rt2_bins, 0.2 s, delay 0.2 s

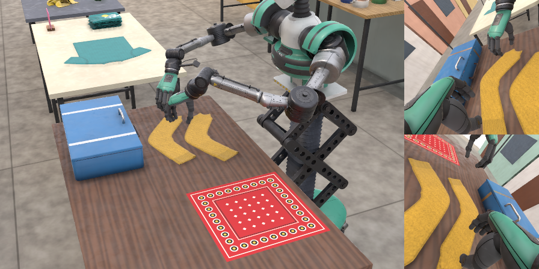R 538 -168 77, 3 3 -100, 62 78 4, 56, tips 15 12 124, 21 82 126, 4 83 125, -12 83 122, -28 85 109. L 582 96 155, 1 -4 -100, -62 79 -4, 42, tips 15 -19 124, 21 -75 125, 4 -77 125, -12 -77 122, -28 -79 109. Base. Camera 1061 1548 960, -31 -81 -50, -93 37 -2

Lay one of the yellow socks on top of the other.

0 128 128 124 128 128 128 107 128 128 128 128 128 128 128 128 128 128 128 128 128 128 128 129 130 102 127 127 104 138 128 128 128 128 128 128 128 128 128 128 128 128 128 128 128 128 128 128
